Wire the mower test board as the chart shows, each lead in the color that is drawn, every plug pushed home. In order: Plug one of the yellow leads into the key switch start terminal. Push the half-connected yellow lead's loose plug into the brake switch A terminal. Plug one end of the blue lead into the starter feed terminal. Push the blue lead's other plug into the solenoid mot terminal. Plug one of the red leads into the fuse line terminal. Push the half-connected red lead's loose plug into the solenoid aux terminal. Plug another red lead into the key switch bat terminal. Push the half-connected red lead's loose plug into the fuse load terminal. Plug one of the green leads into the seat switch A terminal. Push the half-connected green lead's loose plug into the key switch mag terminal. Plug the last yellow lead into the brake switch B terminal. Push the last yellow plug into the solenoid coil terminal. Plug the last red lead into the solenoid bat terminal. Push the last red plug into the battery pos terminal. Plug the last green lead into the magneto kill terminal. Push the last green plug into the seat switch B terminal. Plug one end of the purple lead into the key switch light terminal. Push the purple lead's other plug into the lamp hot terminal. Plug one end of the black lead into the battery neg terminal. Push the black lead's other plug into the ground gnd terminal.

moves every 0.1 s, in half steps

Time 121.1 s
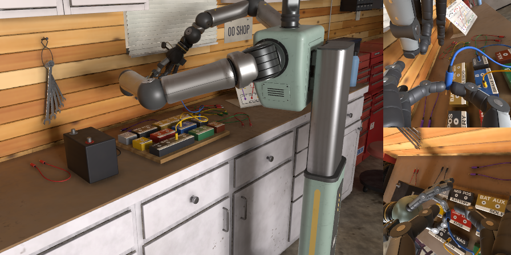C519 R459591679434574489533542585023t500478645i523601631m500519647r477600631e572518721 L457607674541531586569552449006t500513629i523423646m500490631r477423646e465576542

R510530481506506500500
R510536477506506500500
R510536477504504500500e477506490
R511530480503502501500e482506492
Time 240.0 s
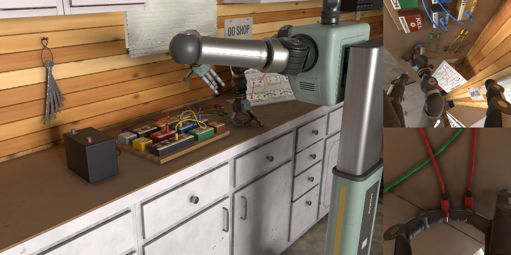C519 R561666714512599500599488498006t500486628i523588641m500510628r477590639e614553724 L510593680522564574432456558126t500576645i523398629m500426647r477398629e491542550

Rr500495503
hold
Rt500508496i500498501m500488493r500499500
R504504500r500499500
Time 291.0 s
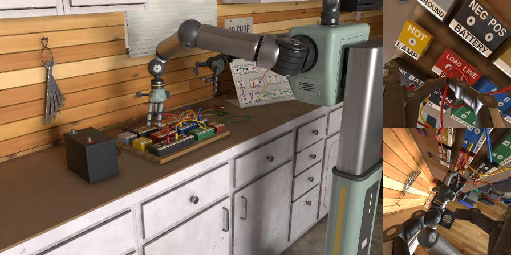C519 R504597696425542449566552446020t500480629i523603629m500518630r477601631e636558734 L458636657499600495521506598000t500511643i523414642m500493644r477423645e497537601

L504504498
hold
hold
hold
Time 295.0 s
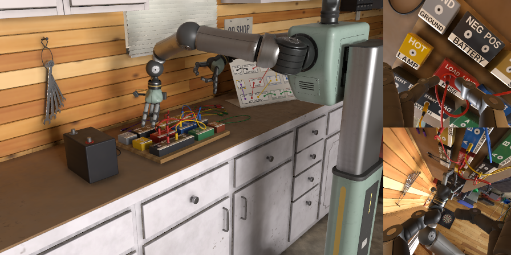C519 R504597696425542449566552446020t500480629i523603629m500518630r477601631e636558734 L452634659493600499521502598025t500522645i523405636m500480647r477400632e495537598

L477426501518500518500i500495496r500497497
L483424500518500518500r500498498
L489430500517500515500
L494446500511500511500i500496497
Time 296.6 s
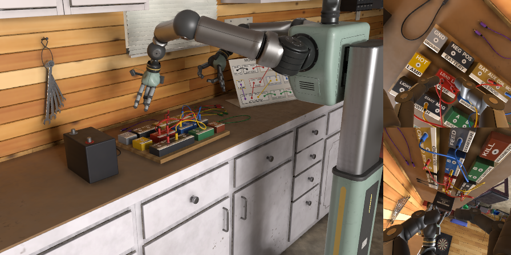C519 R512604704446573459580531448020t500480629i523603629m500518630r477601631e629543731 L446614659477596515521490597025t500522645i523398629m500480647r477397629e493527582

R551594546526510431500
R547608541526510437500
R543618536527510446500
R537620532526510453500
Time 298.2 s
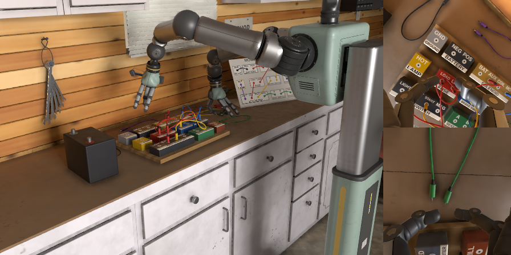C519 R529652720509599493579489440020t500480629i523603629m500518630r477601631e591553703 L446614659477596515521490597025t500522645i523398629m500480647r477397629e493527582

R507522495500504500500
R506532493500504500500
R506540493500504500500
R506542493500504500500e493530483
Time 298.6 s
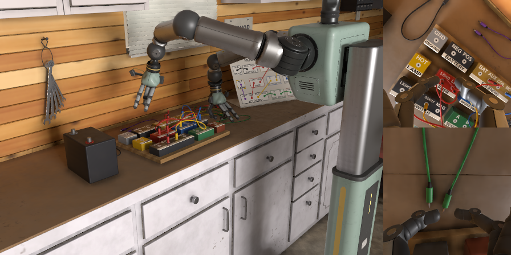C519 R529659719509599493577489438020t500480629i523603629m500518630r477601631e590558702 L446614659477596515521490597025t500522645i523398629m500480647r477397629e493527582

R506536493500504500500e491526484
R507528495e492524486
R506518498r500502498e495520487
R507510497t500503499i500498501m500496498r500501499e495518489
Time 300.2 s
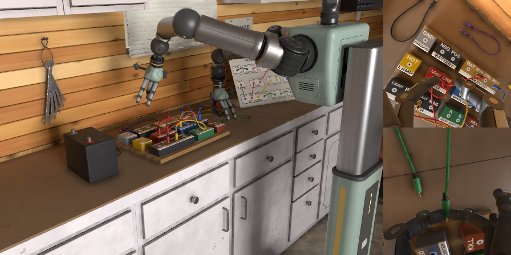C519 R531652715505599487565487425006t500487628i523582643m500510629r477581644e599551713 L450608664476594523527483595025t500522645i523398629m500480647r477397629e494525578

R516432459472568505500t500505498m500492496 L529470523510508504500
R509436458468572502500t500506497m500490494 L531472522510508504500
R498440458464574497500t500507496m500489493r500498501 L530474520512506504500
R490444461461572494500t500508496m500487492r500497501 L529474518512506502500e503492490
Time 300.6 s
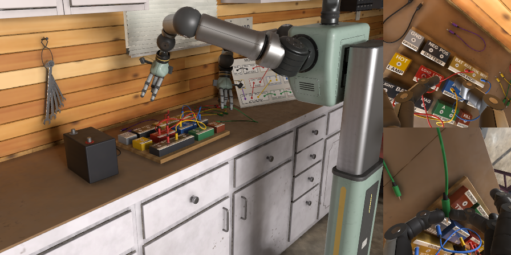C519 R532636705488593466514468406006t500487628i523578645m500511630r477580644e614552724 L456601670475591533533476591025t500522645i523398629m500480647r477397629e494524574

R483448464458568493500m500486491 L531476518510508503500
R476450469457566490500 L534478519510508504500
R467452472453566487500t500509495m500485490 L535478518510508504500
R459456474450562484500 L535478518510506504500
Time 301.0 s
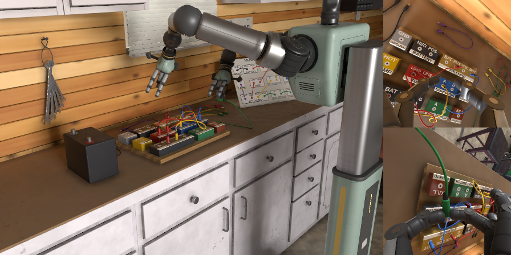C519 R526624697473581448466441427006t500487628i523578645m500511630r477577645e620560728 L463597674475587542539470587025t500522645i523398629m500480647r477397629e494523571

R451460475449560480500 L537480515510506504500
R444464475446556479500 L537480515510508504500
R435468479443552476500 L538482515510508504500
R429470484442548474500 L538484515510506504500
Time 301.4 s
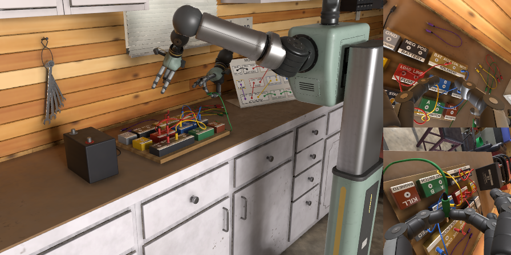C519 R513616692459562433432430476005t500487628i523578645m500511630r477577645e616568724 L470593678474583550545465582025t500522645i523398629m500480647r477397629e494523568

R425474485444544473500 L538484515510506504500
R431480489452536477500 L540484514508506503500
R445484492462526481500 L539486512508506503500
R461488494473518487500 L542488513509506505500
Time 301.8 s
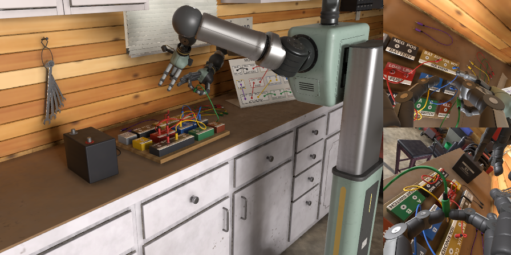C519 R497612690450545426419444521005t500487628i523578645m500511630r477577645e603570714 L478590681474579556549461578025t500522645i523398629m500480647r477397629e494523566

R479492496484510493500 L541492511509506505500e501498502
R497496497493504499500t500506497m500489493 L541500509508504503500e500498504
Rt500503499i500499501m500492495 L535508507505502502500
R508498499501502502500 L529516508503502501500
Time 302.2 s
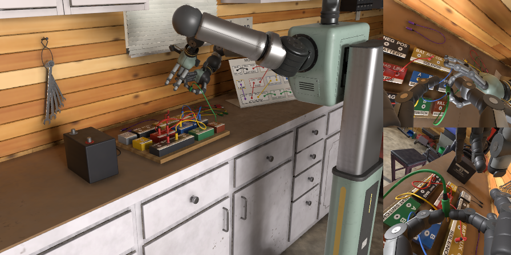C519 R493611689448541425419449528006t500487628i523578645m500511630r477577645e599568711 L486590683474575561552458574025t500522645i523398629m500480647r477397629e494523566

L519516505
L514512503
L509506501
hold
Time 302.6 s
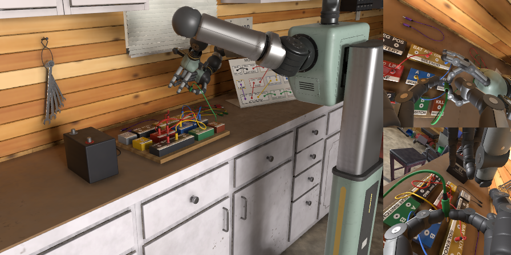C519 R493611689447541425419448529006t500487629i523577646m500511630r477577645e600570712 L489593684474574561553458574025t500522645i523398629m500480647r477397629e494524568

R506498498
hold
hold
hold
hold
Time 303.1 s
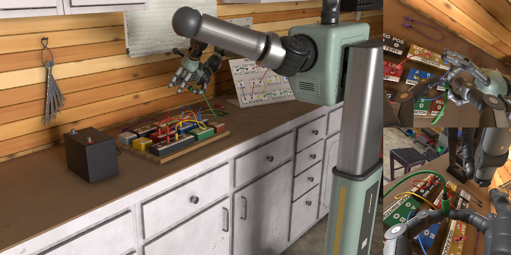C519 R493611689447541425419448529006t500487629i523577646m500511630r477577645e600569712 L489593684474574562553458574025t500522645i523398629m500480647r477397629e493524568

R509496494 L503498501
hold
L504498500
hold
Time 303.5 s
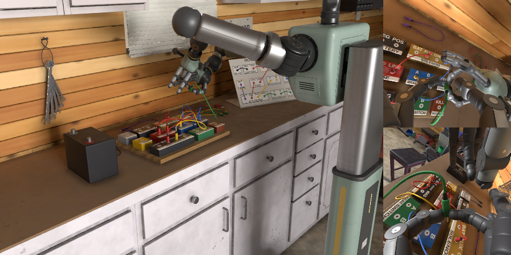C519 R493611689447541425419448529006t500487629i523577646m500511630r477577645e601570712 L489593685474574562553458574025t500522645i523398629m500480647r477397629e493524568

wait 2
L507504501
L510510504
L515520505
L520528507498500501500
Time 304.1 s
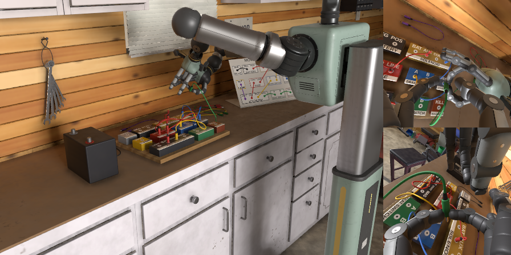C519 R493611689447541425419448529006t500487629i523577646m500511630r477577645e601570712 L490596685474574562553458573025t500522645i523398629m500480647r477397629e493525569

L524532505
L526530505
L522524502
L520518501t500498500m500502500
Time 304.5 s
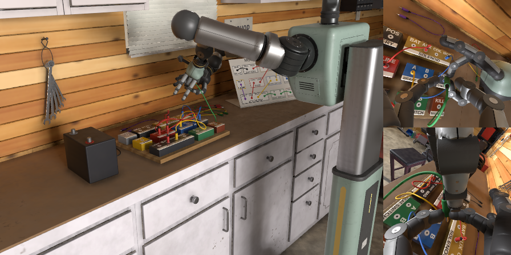C519 R493611689447541425419448529006t500487629i523577646m500511630r477577645e601570712 L495602686474575561553458574025t500522645i523398629m500480647r477397629e493527573

L513512501m500504499r500501501
L509506501t500493498i500503503m500512496r500504503
L506502500t500499500i500499500m500501500r500500501
Lt500495498i500501501m500506498r500501501
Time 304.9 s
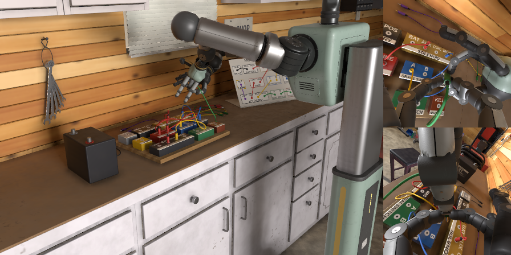C519 R493611689447541425419448529006t500487629i523577646m500511630r477577645e601570712 L496605687474575561553458574014t500518644i523398630m500487645r477400631e492528574

Lt500501501i500499499m500496502r500498498
Lt500500501m500499501
Lt500498501m500502501
Lt500496501
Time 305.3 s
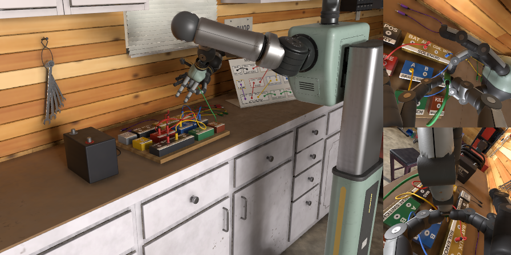C519 R493611689447541425419448529006t500487629i523577646m500511630r477577645e601570712 L496605687474575561553458574015t500518645i523400632m500485646r477398629e492528574

Lt500495500m500504500
Lt500495500m500504500
Lt500499500m500501500
Lt500491496i500499499m500514494r500501501
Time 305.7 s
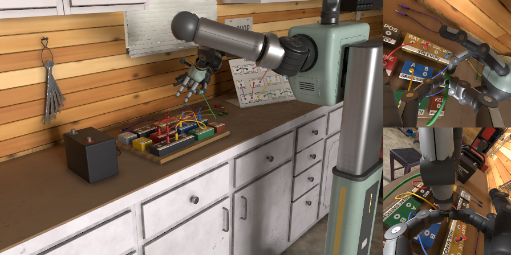C519 R493611689447541425419448529006t500487629i523577646m500511630r477577645e601570712 L496605687474575561553458574009t500515645i523400631m500488647r477398629e492528574

Lt500482491i500502502m500527485r500503503
Lt500476487i500505504m500535478r500506505
Li500507505r500506505
Lt500477488i500507505r500506505
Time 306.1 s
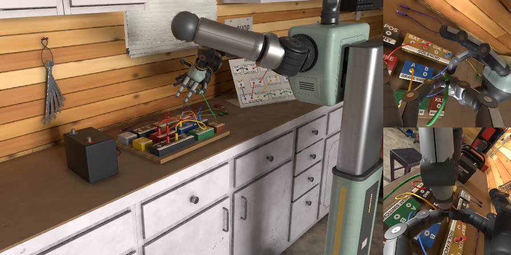C519 R493611689447541425419448529006t500487629i523577646m500511630r477577645e601570712 L496605687474575561553458574005t500513644i523405636m500490646r477403633e492528574

Li500507505r500506505
Li500507504r500507505
Rt500502499i500501500m500494496 Li500506504r500507504
Rt500501500i500501500m500498499 Li500505503r500507504
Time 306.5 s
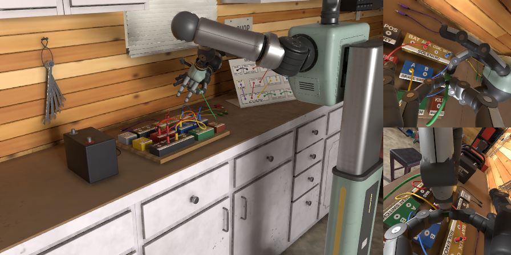C519 R493611689447541425419448529006t500487629i523577646m500511630r477577645e601570712 L496605687474575561553458574005t500513644i523413641m500490646r477410639e492528574

Rt500499500i500499500m500501500 Li500505503r500507504
Ri500499500 Li500503501r500507504
Rt500499500m500501500 Li500502501r500507504
Rt500498500m500502500 Li500502501r500506503
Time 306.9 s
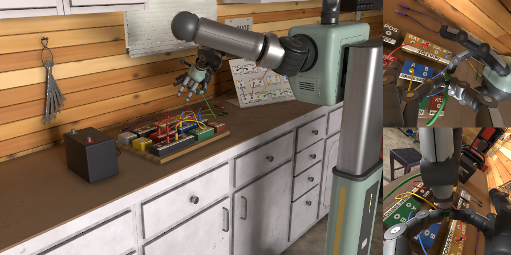C519 R493611689447541425419448529008t500486629i523576646m500512630r477577645e601570712 L496605687474575561553458574005t500512644i523418643m500490646r477418643e492528574

Rt500496500m500504500 Li500503501
Rt500494500i500509496m500505500r500508496
Ri500516491r500516491
Rt500497500i500520488m500503501r500517491 Li500502501
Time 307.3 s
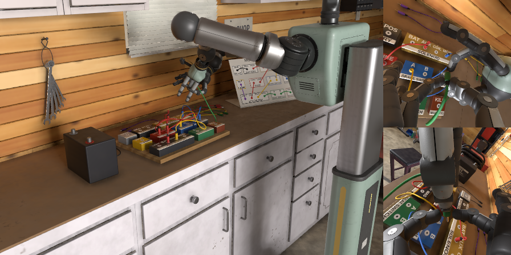C519 R493611689447541425419448529017t500481629i523584642m500516630r477584642e601570712 L496605687474575561553458574005t500512644i523421644m500490646r477422645e492528574

Ri500515490r500516489
Ri500511492r500511492
Ri500506495r500507494
Ri500504496
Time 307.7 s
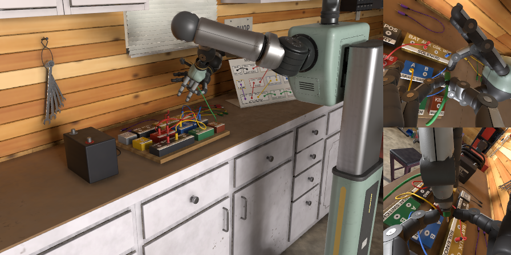C519 R493611689447541425419448529019t500480629i523600631m500517631r477601630e601570712 L496605687474575561553458574005t500512644i523422645m500490646r477422645e492528574

Rr500501499
R510496503
R514492507
R520484518r500504497 L504500500
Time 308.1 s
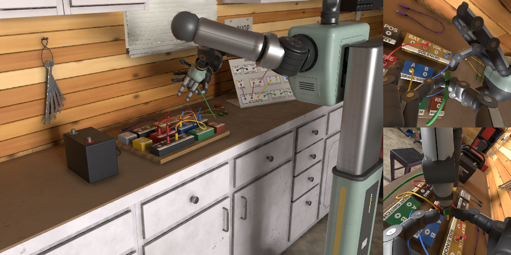C519 R494610690447541425419448529020t500480629i523602629m500517631r477600632e602570713 L496605686474575561553458574005t500512644i523422645m500490646r477422645e492528574

R529478529499500498500e510480513 L506500504
R539480547502502495500r500502498e513472521 L510502509
R545486564504504490500e519460525 L513506512
R552500580508508482500e521452524 L514508514
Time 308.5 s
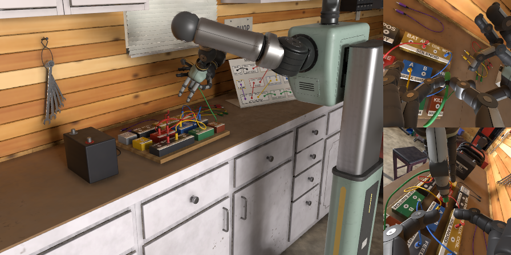C519 R501607700448544427418451529020t500480629i523602629m500517631r477603629e606565718 L497606688474575561553458574005t500512644i523422645m500490646r477422645e493528576

R559518592511512474500e513450516 L513508516
R563536595514518466500e506456510 L513508516
R562548598519524458500e496458502 L515510515
R561560592524528453500e497468497 L513508512
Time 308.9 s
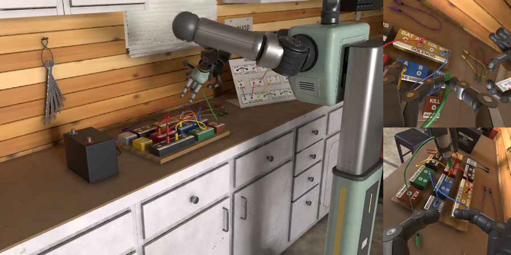C519 R513615723453564439412470536020t500480629i523602629m500517631r477603629e610555722 L500608692474575561553458574005t500512644i523422645m500490646r477422645e493529581

R556566579526532453500e493480499 L510506509
R550574559530540451500e504492505 L507504508
R541578537534546451500 L506502504
R528582506538548454500
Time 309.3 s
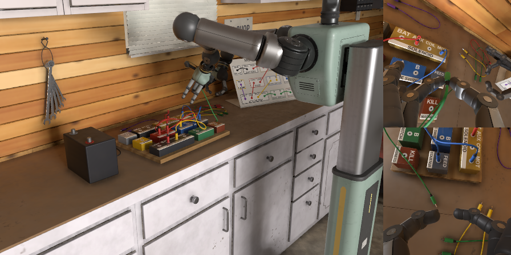C519 R524631738467589468419491558020t500480629i523602629m500517631r477603629e613554723 L501610694474575561553458574005t500512644i523422645m500490646r477422645e493529584

R516582476540548456500
R503574454539544463500
R495562446534540471500
R493544451525528481500
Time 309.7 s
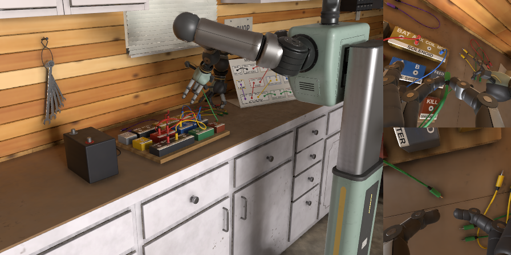C519 R526648732489599501440492580020t500480629i523602629m500517631r477603629e605559717 L501610694474575561553458574005t500512644i523422645m500490646r477422645e493529584

R494526464517516489500
R501512480509508496500
hold
hold
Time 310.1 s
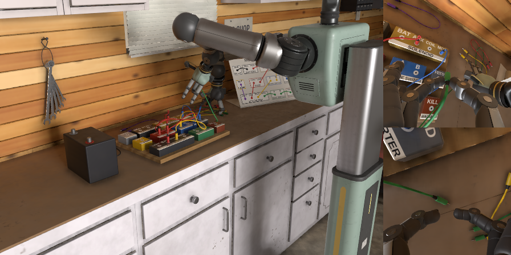C519 R525652727494599510446488584020t500480629i523602629m500517631r477603629e600561713 L501610694474575561553458574005t500512644i523422645m500490646r477422645e493529584

hold
hold
L502498499
R501498497 L502498499
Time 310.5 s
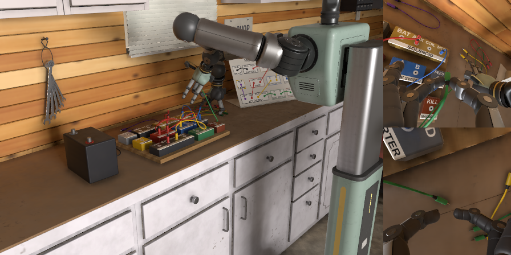C519 R525652727494599510446488583020t500480629i523602629m500517631r477603629e600561713 L501610694474575561553458574005t500512644i523422645m500490646r477422645e493529584

R499498498
hold
hold
hold
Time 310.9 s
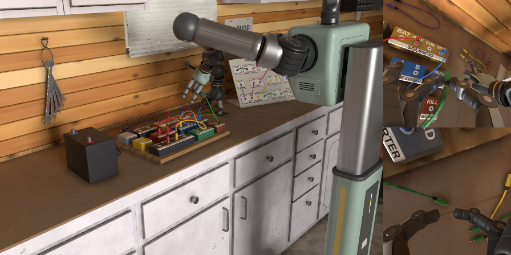C519 R524652727494599510446488583020t500480629i523602629m500517631r477603629e599561712 L501610694474575561553458574005t500512644i523422645m500490646r477422645e493529584

R506498500493494503500
R507496501486488508500
R509496505478478515500 Lm500535478r500501500
R511496506474466521500e546506539
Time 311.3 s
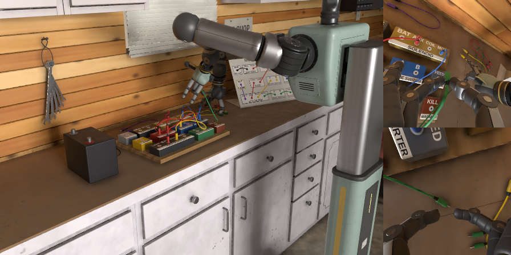C519 R524652727487599500439493579020t500480629i523602629m500517631r477603629e604561717 L501610694474575561553458574005t500512644i523422645m500490646r477422645e493529584

R513496505475454523500e541502533
R512496504481446523500 L504498498
R510498503499444513500
R509500501519444503500
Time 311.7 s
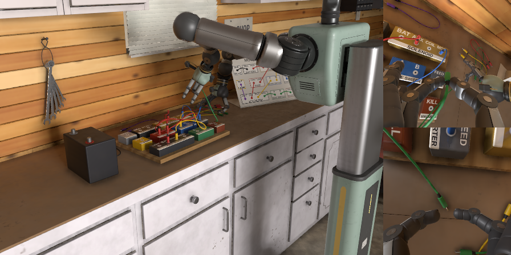C519 R526651728478596481415490551020t500480629i523602629m500517631r477603629e612561722 L502610694474575561553458574005t500512644i523422645m500490646r477423645e493529584

R507498495530454494500
R506500493535464490500
R505500496529476491500
R506500498520486492500
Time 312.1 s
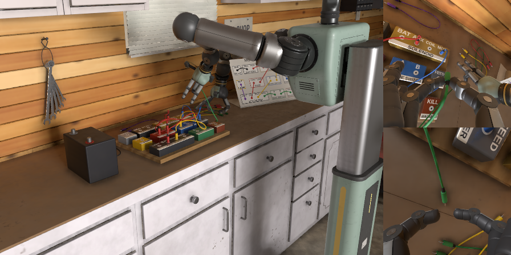C519 R527652728486599496404487524020t500480629i523602629m500517631r477603629e607557719 L501610694474575561553458574005t500512644i523422645m500490646r477423645e493529584

R504498500511494495500
hold
R504500498
hold
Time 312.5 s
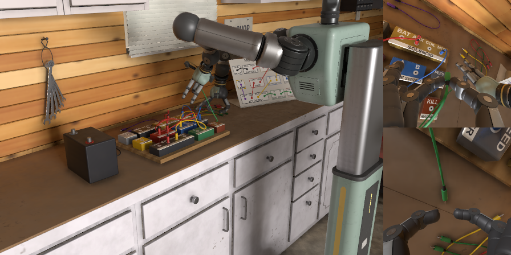C519 R527652728489599502403488519020t500480629i523602629m500517631r477603629e606556718 L501610694474575561553458574005t500512644i523422645m500490646r477423645e493529584

hold
hold
R504506498
R502514499
R502528499
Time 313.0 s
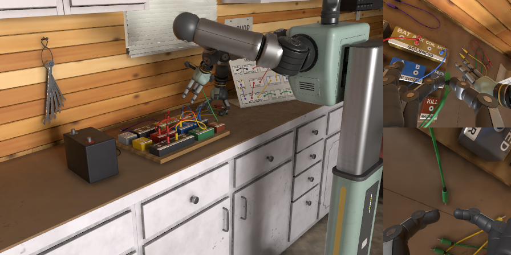C519 R527654728489599502403488519020t500480629i523602629m500517631r477603629e605557718 L501610694474575561553458574005t500512644i523422645m500490646r477423645e493529584

R500536500
R502542499
R502540499
R502532499
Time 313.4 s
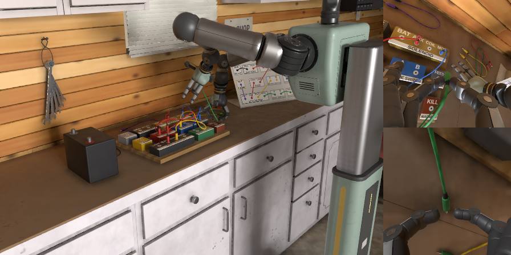C519 R527663728489599502403489519020t500480629i523602629m500517631r477603629e603563716 L501610694474575561553458574005t500512644i523422645m500490646r477423645e493529584

R502522499t500502500m500499500
R502514499t500502499i500500501m500497499r500499501
R502506499t500504498i500498502m500494497r500496504
R502504499500500500500t500500501i500501500m500499500r500499500
